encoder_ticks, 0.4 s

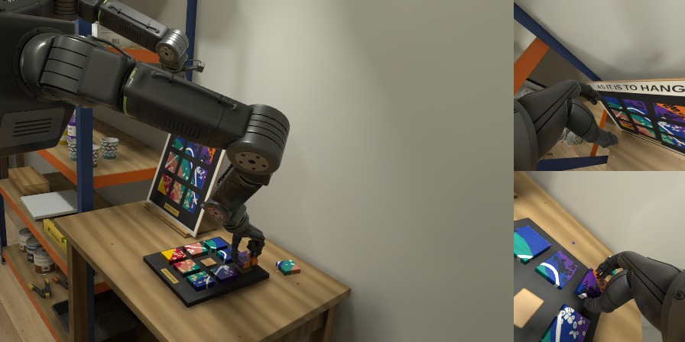R joints 66 62 -116 102 14 -49 108, 463 -348 55, 0 0 -100, 93 -36 0, 45, tips 13 11 104, 20 69 106, 6 68 105, -9 35 47, -18 35 43. L joints 116 3 -120 79 84 -76 105, 594 -2 373, 0 0 -100, -87 -50 0, 65, tips 12 0 105, 20 -78 105, 5 -78 105, -8 -34 55, -18 -33 50. Torso joints 876. Base. Camera -392 -788 607, 85 43 -31, 48 -87 11
2804,2759,728,3204,2204,1495,3274,45,13,11,104,20,69,106,6,68,105,-9,35,47,-18,35,43,3368,2081,678,2952,3009,1187,3248,65,12,0,105,20,-78,105,5,-78,105,-8,-34,55,-18,-33,50,876,0,0,2048

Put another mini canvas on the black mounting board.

2784,2745,731,3182,2188,1503,3291,30,14,26,102,19,61,105,5,59,104,-9,35,47,-18,35,43,3368,2080,678,2952,3009,1187,3248,65,12,0,105,20,-78,105,5,-78,105,-8,-34,54,-18,-33,50,876,0,0,2048
